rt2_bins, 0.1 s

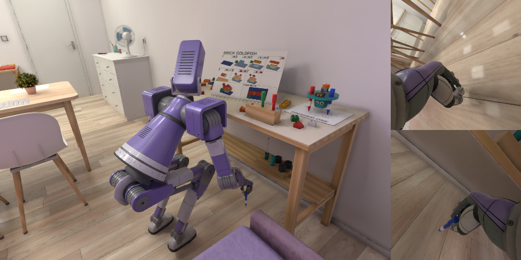R 502 -195 137, -3 -9 -100, 98 -20 -2, 11, tips 15 35 124, 23 61 125, 6 60 125, -10 43 56. L 168 386 50, -29 -23 -93, 47 -88 7, 18, tips 15 -28 124, 24 -61 126, 6 -61 125, -10 -42 56. Base. Camera -484 -842 1168, 60 68 -43, 73 -68 -6

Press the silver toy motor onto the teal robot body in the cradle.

0 128 128 128 128 128 128 255 128 128 128 128 128 128 128 128 128 128 128 128 128 128 128 128 128 128 246 128 128 128 128 128 128 128 128 128 128 128 128 126 140 127
